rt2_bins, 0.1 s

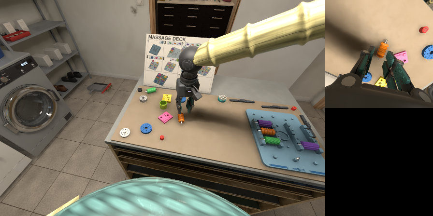R 562 79 88, 0 -1 -100, -43 90 -1, 33. Camera 125 27 537, 65 23 -73, 34 -94 0

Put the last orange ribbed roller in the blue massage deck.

0 128 132 125 128 129 128 180
